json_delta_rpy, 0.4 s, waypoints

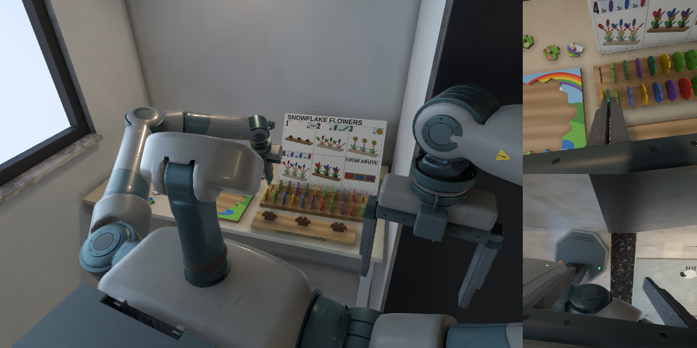R 185 -277 421, 0 0 -100, 0 -100 0, 128. L 746 239 142, 37 5 -93, 15 -99 0, 3. Base. Camera -216 -247 845, 74 40 -54, 44 -89 -5

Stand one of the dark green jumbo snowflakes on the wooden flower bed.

{"right": {"position": {"x": 0.2, "y": -0.1, "z": 0.0}}, "left": {"position": {"x": -98.2, "y": -41.0, "z": 11.1}, "rotation": {"roll": 0.0, "pitch": -0.1, "yaw": 0.0}, "grip": 0.00}, "base": {"forward": -0.1, "left": -0.1, "turn_left": 0.0}}
